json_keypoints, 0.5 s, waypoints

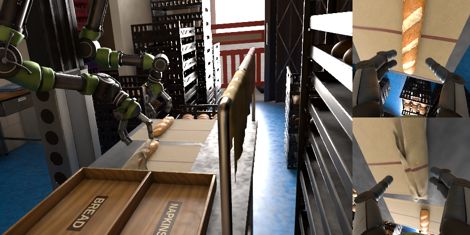R 263 -111 88, 24 0 -97, -97 0 -24, 78, tips 0 -48 146, 12 47 146, -12 47 147. L 218 267 86, 21 0 -98, -98 0 -21, 60, tips 0 39 145, 12 -38 147, -12 -38 146. Base. Camera 717 -1063 470, -29 91 -29, 96 28 -8
{"right": {"points": [233.7, -111.0, 204.0, 310.1, -111.1, 99.3, 215.3, -110.6, 75.7], "thumb": [0.0, -48.2, 145.7], "index": [11.5, 46.7, 146.5], "middle": [-11.5, 46.6, 146.6]}, "left": {"points": [192.3, 267.1, 203.2, 178.7, 266.9, 77.4, 256.9, 266.9, 94.4], "thumb": [0.0, 39.2, 145.4], "index": [11.5, -37.7, 146.5], "middle": [-11.5, -38.1, 146.3]}, "base": [0.0, 0.0, 0.000]}

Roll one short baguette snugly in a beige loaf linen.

{"right": {"points": [236.9, -110.8, 146.4, 313.4, -110.3, 41.8, 218.2, -110.7, 18.2], "thumb": [0.0, -48.6, 145.6], "index": [11.5, 47.0, 146.5], "middle": [-11.5, 46.9, 146.6]}, "left": {"points": [192.5, 267.4, 203.1, 178.7, 267.1, 77.3, 257.1, 267.1, 94.3], "thumb": [0.0, 39.2, 144.9], "index": [11.5, -37.7, 146.6], "middle": [-11.5, -38.5, 146.2]}, "base": [0.1, 0.0, 0.000]}
